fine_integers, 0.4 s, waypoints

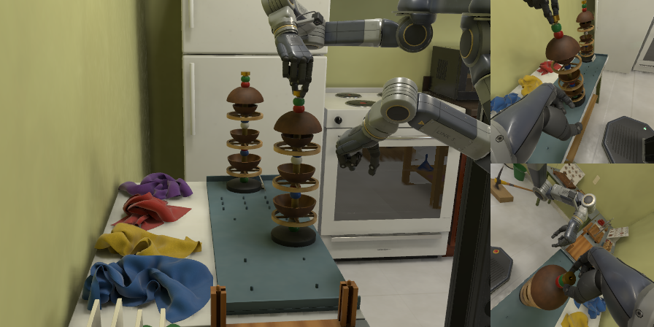R 471 56 404, 0 -1 -100, -24 97 -1, 12, tips 14 27 124, 15 65 125, 6 44 73, -10 40 65, -21 39 59. L 354 218 252, -29 -31 -91, -72 70 0, 19, tips 15 -23 125, 16 -71 125, 6 -43 74, -10 -40 66, -22 -39 60. Base. Camera 747 1347 601, -11 -95 -28, -99 11 1
47052,5582,40394,3841,-31162,120,1227,1446,2693,12411,1529,6486,12520,606,4354,7296,-1008,4036,6461,-2143,3900,5860,35355,21774,25222,10579,-25150,2399,1944,1484,-2272,12476,1553,-7122,12546,642,-4309,7378,-973,-4018,6597,-2164,-3886,5956,0,0,0

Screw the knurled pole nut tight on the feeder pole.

46985,5510,40433,-7706,-30425,52,0,1657,4439,11919,1720,4925,11993,609,4354,6893,-1004,4031,6048,-2058,3962,5471,35353,21677,25335,10584,-25155,2389,1925,1470,-2282,12475,1548,-7102,12542,626,-4312,7366,-978,-4022,6601,-2146,-3885,5965,3,1,-1
